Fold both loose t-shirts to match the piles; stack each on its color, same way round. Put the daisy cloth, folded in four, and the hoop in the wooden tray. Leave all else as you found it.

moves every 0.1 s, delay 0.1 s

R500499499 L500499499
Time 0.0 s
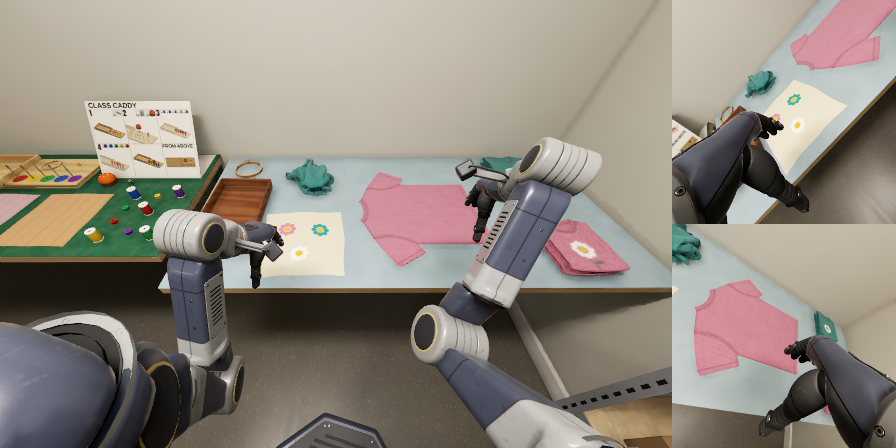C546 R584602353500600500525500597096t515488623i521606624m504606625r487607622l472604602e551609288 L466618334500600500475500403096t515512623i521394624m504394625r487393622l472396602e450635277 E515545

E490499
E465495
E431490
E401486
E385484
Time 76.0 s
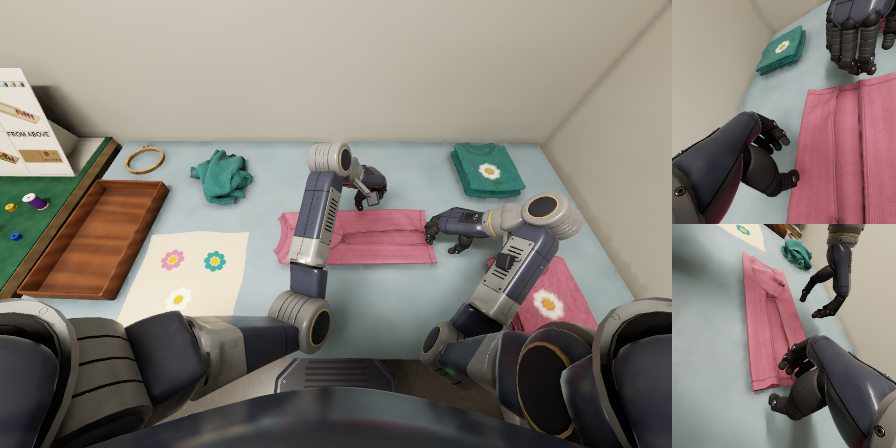C558 R572643322500600500417500555038t515520624i521573625m504573625r487574621l473575609e560633259 L527640353500600500420500440038t515480624i521427625m504427625r488427622l472425609e489619271 E500558

R500499498500490500500e524499495 L524500496500511500500
R501500498500489500500e527498495 L530499496500513500500
R501500498500488500500e527497496 L532499496500514500500
R499500498500487500500e526496498 L533499496501514500500
R498500498500487500500e523495499 L532500496501514499500
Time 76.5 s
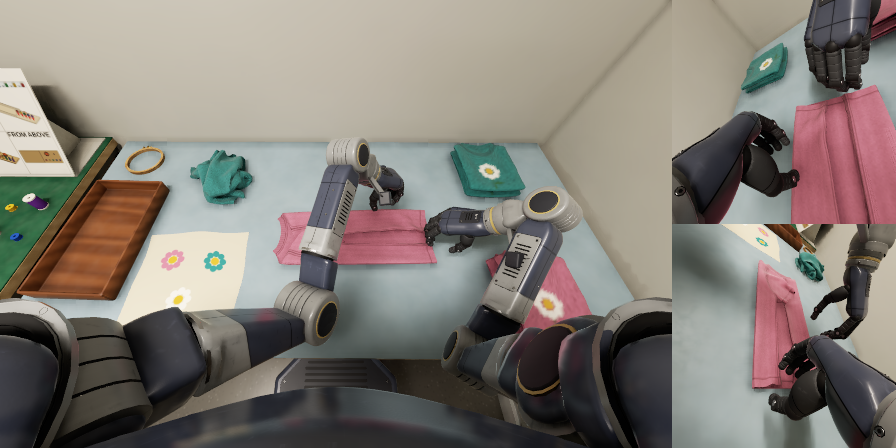C558 R573644322500600500409500541038t515520624i521573625m504573625r487574621l473575609e570633257 L539640352499600499410499456038t515480624i521427625m504427625r488427622l472425609e493615275 E500558

R498502498500487500500e519495501 L531499497500514499500
R497504499500488500500 L529499498500514499500
R496505499500489500500e511496502 L527500498500512499500
R496506499500489500500e510496501 L523503499500511500500
R496506499500491500500e508497502 L520507499501509500500
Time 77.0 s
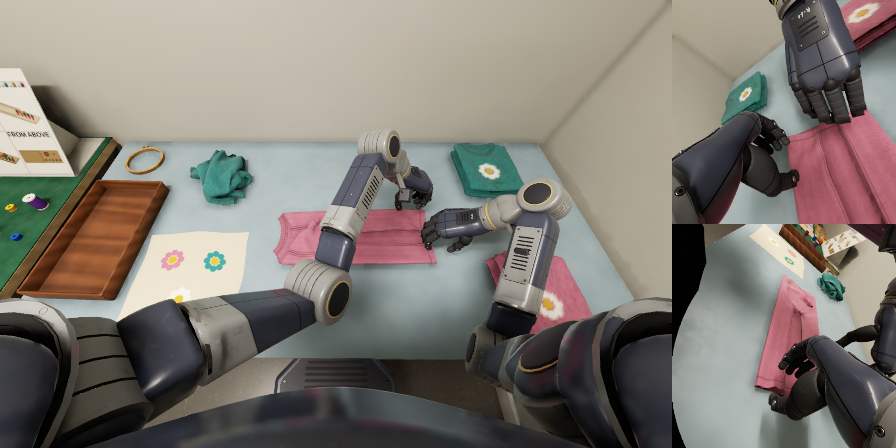C558 R572646321500600500402500519038t515520624i521573625m504573625r487574621l473575609e579631257 L556640351500600500402500480038t515480624i521427625m504427625r488427622l472425609e498606282 E500558

R496506499500492500500 L518512499501508499500
R496505499500493500500 L516515499500507499500
R496504499500494500500 L513514499500506499500
R497503499500495500500 L511512499500505499500
R497503499501496500500 L509509499500504500500
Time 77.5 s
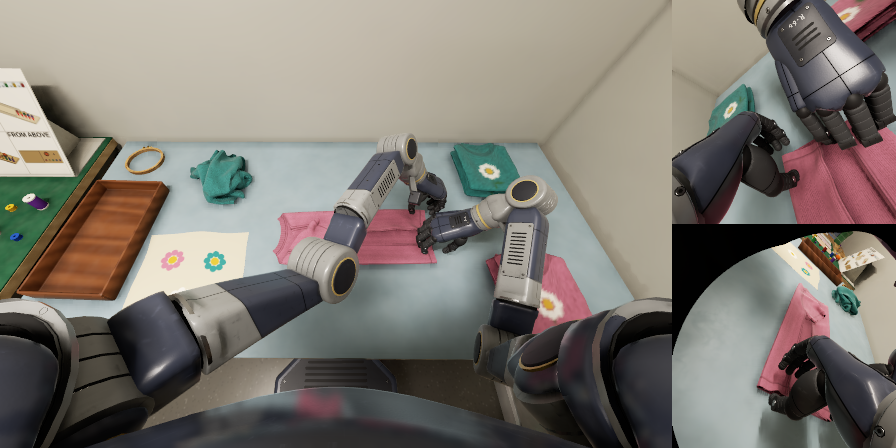C558 R570649321500600499400500504038t515520624i521573625m504573625r487574621l473575609e581630258 L567647351500600500400500496038t515480624i521427625m504427625r488427622l472425609e500598288 E500558

R498501499501497500500 L505505499
R499500499
L499499499501500499500
hold
hold
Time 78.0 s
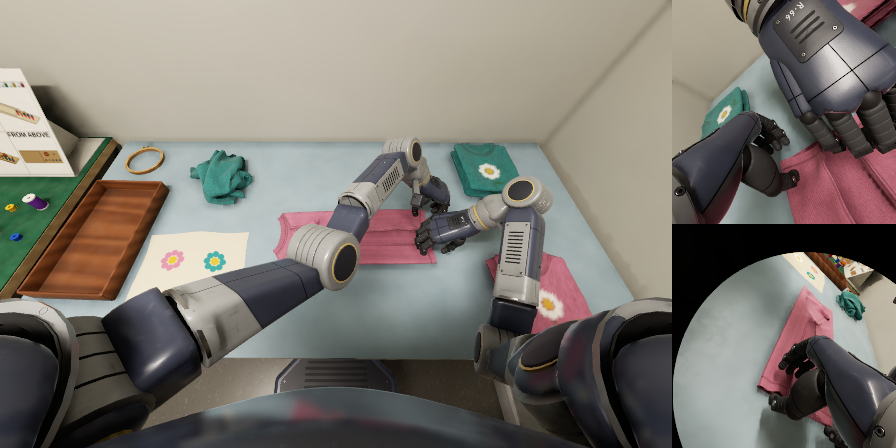C558 R570650321500600500400500499038t515520624i521573625m504573625r487574621l473575609e581630258 L569650351500600500400500499038t515480624i521427625m504427625r488427622l472425609e500594291 E500558

hold
hold
hold
L498498498
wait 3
R499502500500500501500e505499499 L499502499500500501500
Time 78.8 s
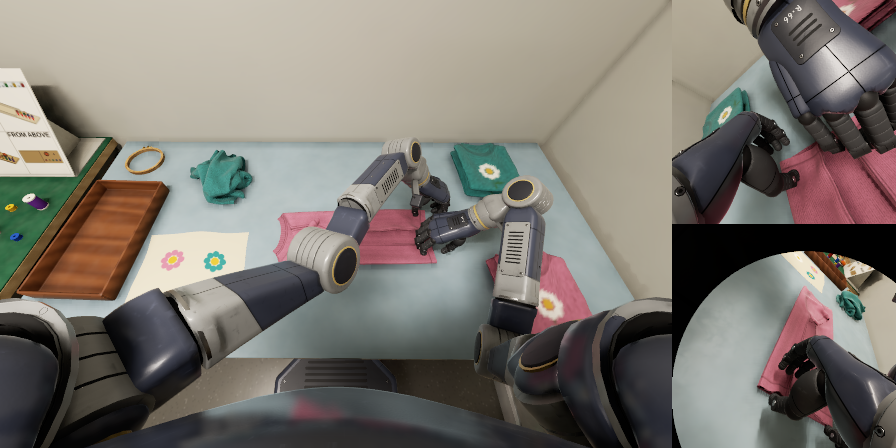C558 R570650321500600500400500499038t515520624i521573625m504573625r487574621l473575609e581630258 L569650351500600500400500499038t515480624i521427625m504427625r488427622l472425609e500595290 E500558

R499506500500500503500e506499497 L499506500
R500508499500500504500e504499497 L499508501500500501500
R500509499500500505500e502499497 L499508501500500502500
R500509500500500504500e502499498 L500507500
R500507500500500503500 L500506500500500501500
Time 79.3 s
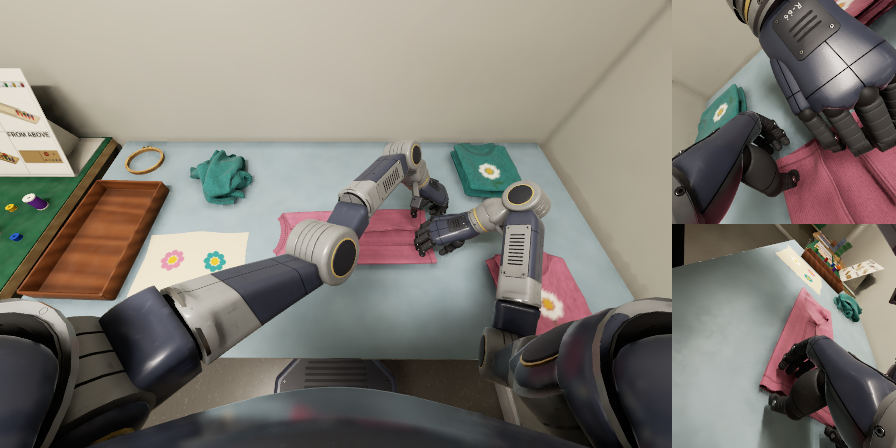C558 R569653322494600500400494499038t515520624i521573625m504573625r487574621l473575609e583629257 L569653351497600500400497499038t515480624i521427625m504427625r488427622l472425609e500592293 E500558

hold
R499500499 L498500499
hold
hold
hold
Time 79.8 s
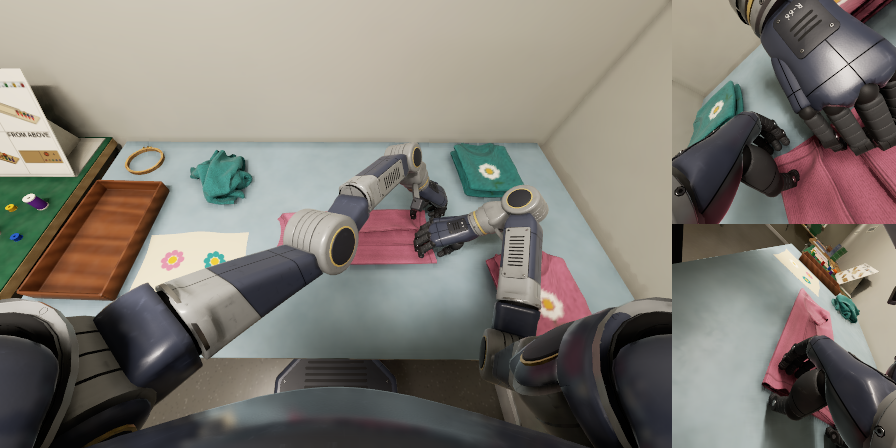C558 R570655322492600500400492499038t515520624i521573625m504573625r487574621l473575609e583629256 L570655352496600500400496499038t515480624i521427625m504427625r488427622l472425609e499589295 E500558

hold
R499501499 L498501498
R499503499 L498502498
R499504499 L498503498
R499504499 L499503499
hold
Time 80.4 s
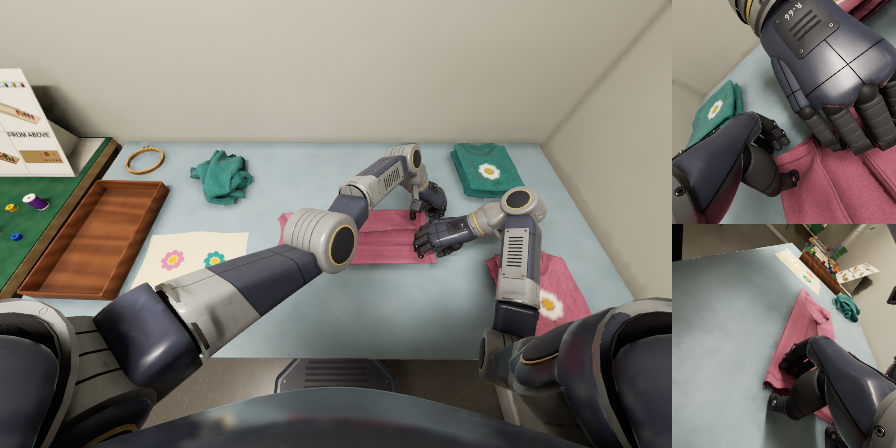C558 R570656322492600500400492499038t515521624i521573625m504573625r487574621l473575609e583630256 L570657352497600500400497499038t515480624i521427625m504427625r488427622l472425609e499589296 E500558

hold
Rm499501500
L498502498
R499503500500500501500
hold
Rt500503500i500497500m500496500r500496500l500496500 Lt500496501i500505500m500503501r500505500l500503500
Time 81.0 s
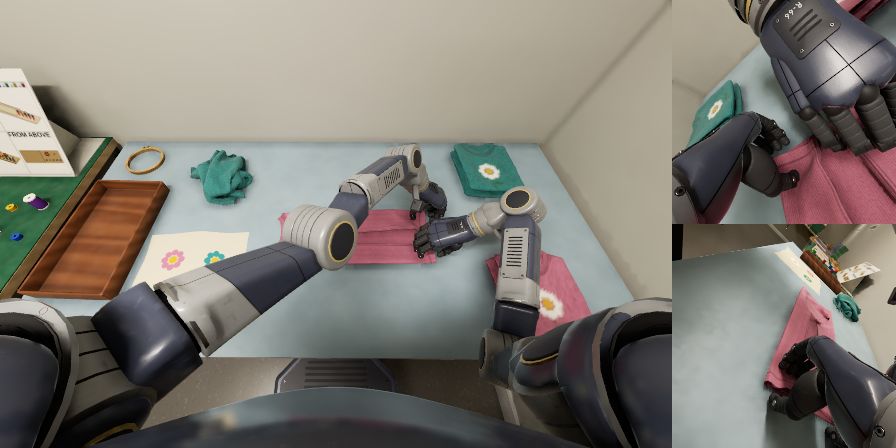C558 R570656322492600500400492499038t515521624i521573625m504573625r487574621l473575609e583629257 L570657352496600500400496499038t515480624i521427625m504427625r488427622l472425609e499587297 E500558

R498503499t499504500i500496500m500495500l500495500 L497502499m500504500l500504500
R496503499i500496500m500495500r500495500l500495500 L496502499t500495500i500506500m500505500r500505500l500504500
R495503499i500496500m500495500r500496500l500495500 L495503498t500493500i500505500m500505500r500505500l500504500
R495504499t500505500i500496500m500495500r500496500l500495500 L496503498i500506500m500505500r500505500l500505500
R495504499i500496500m500495500r500496500l500495500 L496503498t500494500i500506500m500505500r500506500l500505500
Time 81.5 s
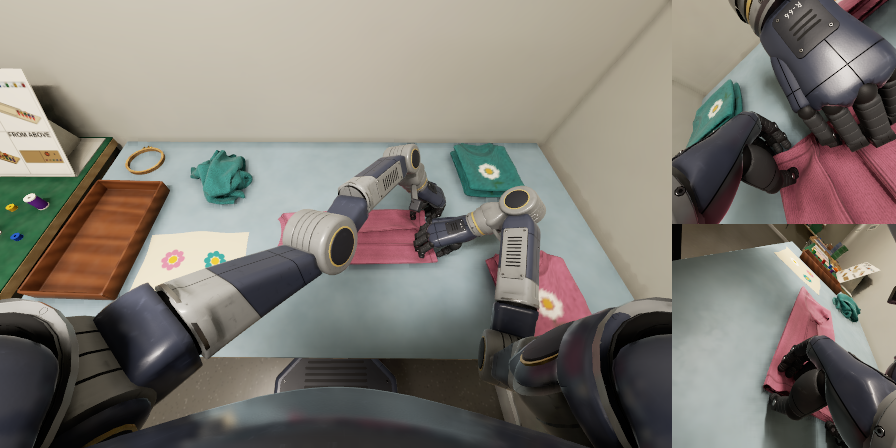C558 R569656322492600500400492500032t515521624i521568625m504567625r487568621l472568609e583630257 L569657352496600500400496499026t515475625i521434626m504433625r488434622l472430610e499589296 E500558

R495504499t500501500i500496500m500495500r500496500l500495500 L496503498t500493500i500506500m500505500r500506500l500506500
R495504499i500496500m500495500r500496500l500495500 L496503498t500493499i500506500m500505500r500506500l500506500
R494504499i500496500m500494500r500496500l500495500 L496503498t500493499i500506500m500505500r500506500l500506500
R495504499i500496500m500494500r500496500l500495500 L496503498t500493500i500506500m500505500r500506500l500506500
R495504499i500496500m500494500r500496500l500495500 L496503498t500494500i500507500m500505500r500506500l500506500
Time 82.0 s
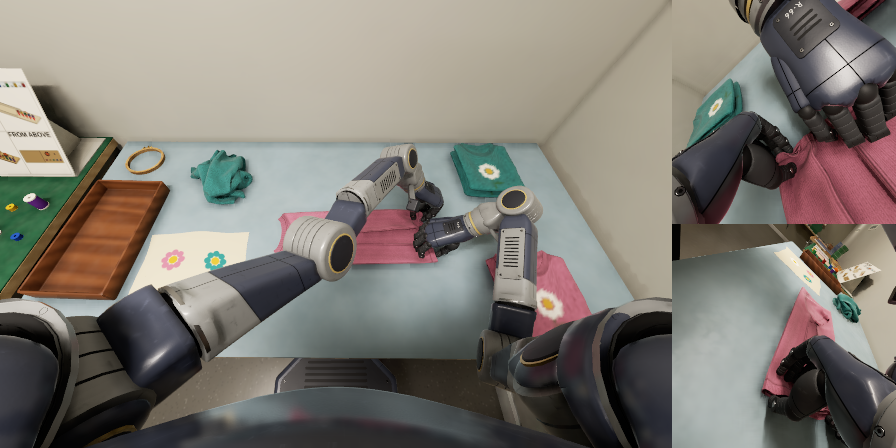C558 R568656322492600500400492499028t515517625i521562625m504560626r487561621l472560609e582630256 L567656352496600500400496499011t515468625i521443626m504441626r488443622l472440610e499592294 E500558

R495504499i500496500m500494499r500495500l500495500 L496503498t500494500i500507499m500506500r500506500l501506500
R495504500i500496500m501494499r500495500l500495500 L496504498t500492499i500508498m500506500r500506499l501506500
R495504500i501496501m501494500r500495500l501495500 L496504499t500492499m500506499r500505499l500506500
R495504499i501496500m500495500r500495500l501495500 L495504499t500497499m500507499
Ri500495500m500495500r500495500 Lt501489497i499507498m500503498l500503499
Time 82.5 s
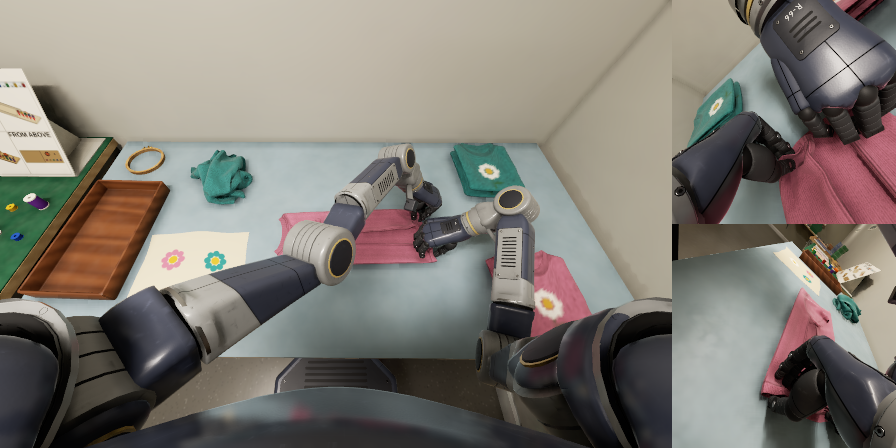C558 R566656323492600500400492499021t515518625i521554626m504551626r487554621l472552609e582630257 L566656352497600500400497499000t515463625i522448626m504448626r488452621l472449610e499594294 E500558

Ri500495500m500496500r500495500 L497504498t502477491i498513494m501506496
Ri500495499r500496500l500499500 Lt504466484i497519491m501509494
Rt501513499m500498499r500497500 Lt504465483i497521491
Rt502527494i499492496m500495497
Rt503538488i498488494m501492496
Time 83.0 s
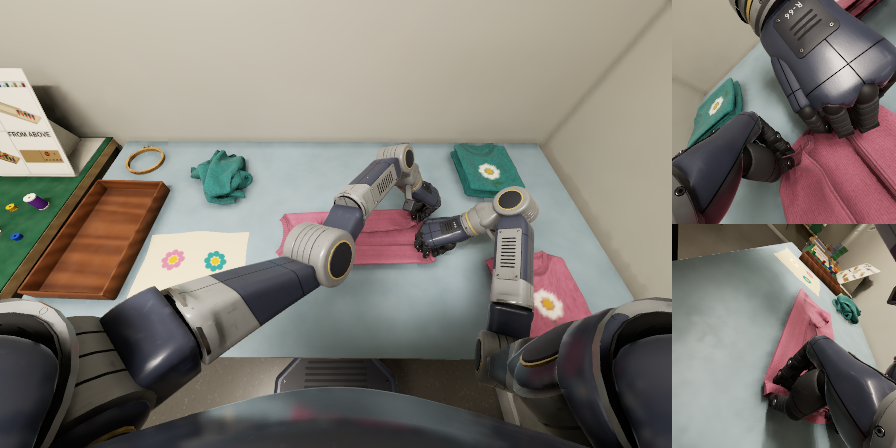C558 R566656322492600500400492499007t515523624i521545624m504546625r487547622l472549609e581630256 L566656352497600500400497499000t515461625i522449626m504449625r488453621l472451609e498595293 E500558

Rt504535487i498486493m501492496
hold
Rt504534487
Rt504534486
R499502499i498485492 L498502498
R498498499 L498497499
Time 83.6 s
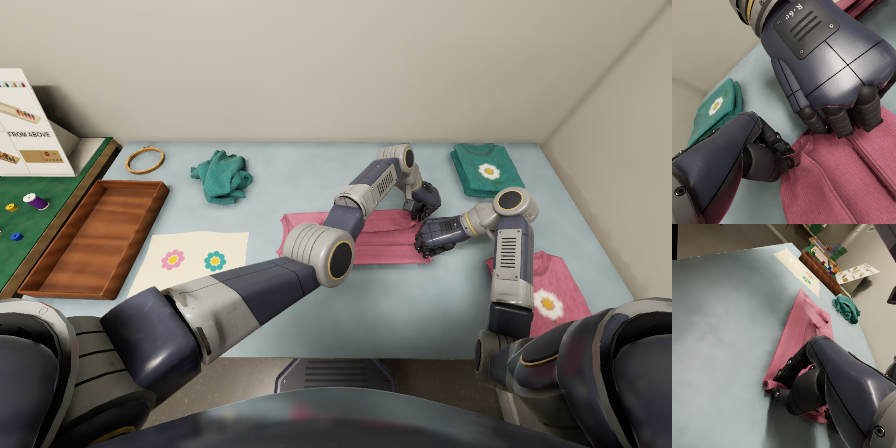C558 R566656322491600501400491499002t515529624i521545624m506546624r487547622l472549609e581630256 L566656352497600500400497499000t515460625i522449626m504449625r488453621l472451609e498595293 E500558

R498492499499500499500 L498492499500500499500m501510495
R497488499500500498500 L497488499501500498500
R496487498500500498500 L496487497500500498500
R495485498500500498500e508497503 L495484497500500498500
R494483499500500498500e513495503 L493483498500500498500
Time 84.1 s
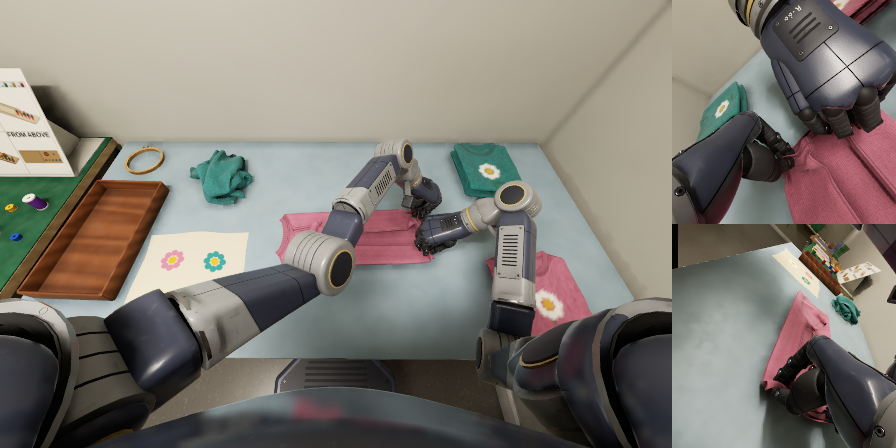C558 R564652322494600500400494499001t515530624i521546624m506546625r487547622l472549609e582630257 L565651352499600500400499499000t515460625i522449626m505449626r488453621l472451609e498598290 E500558

R492482499500500498500e514493504 L491482499500500497500
R489482499500500497500e514493504 L489482499500500497500t504467483
R487482499500500497500e515492505 L487482498500500497500
R487483499500500498500e514492506 L487483498
R491490499500500499500e509495504 L491490499500500499500
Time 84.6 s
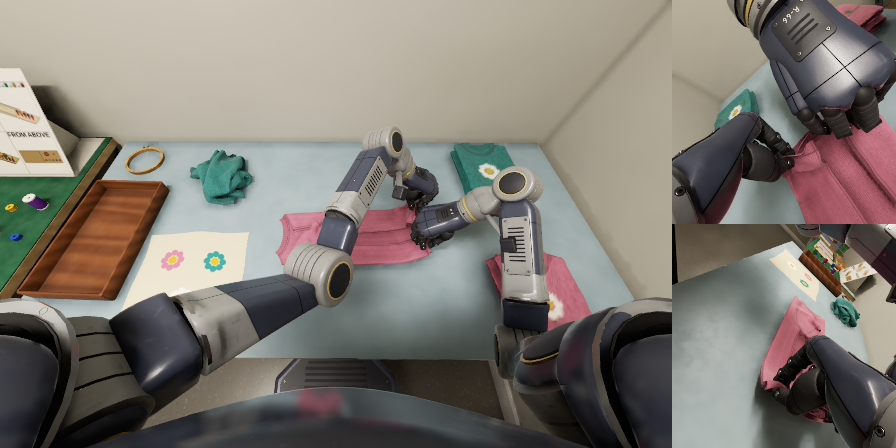C558 R560642322499600500400499499001t515530624i521546624m506546625r487547622l472549609e589627259 L559642351504600500400504499000t515460624i522449626m505449626r488453621l472451609e498602287 E500558

hold
hold
R500499499
hold
hold
hold
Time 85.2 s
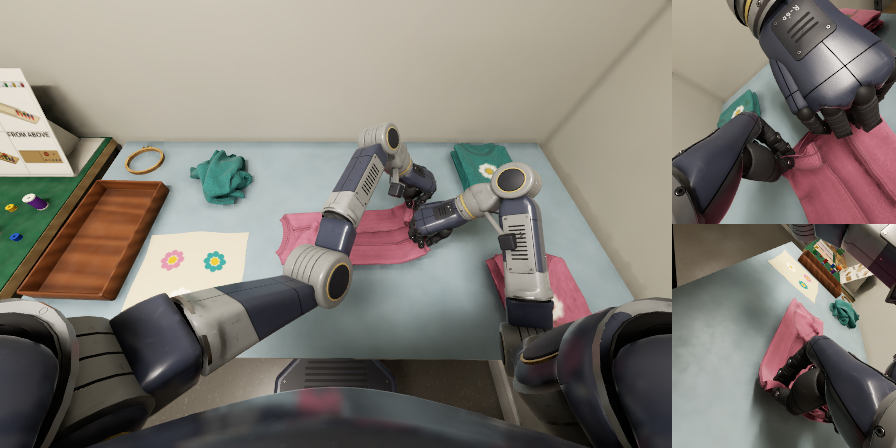C558 R558640322499600500400499499001t515530624i521546624m506546625r487547622l472549609e591625260 L558640351504600500400504499000t515460624i522449626m505449626r488453621l472451609e497603286 E500558

R493494499500500499500e506496503 L493493499500500499500
R487488499500500498500e512492507 L487488499500500498500
R483485499501500497500e515489509 L482486498500500497500
R480485498500500497500e515488512 L480485498500500497500
R476485498500500497500e516485515 L477484498500500497500
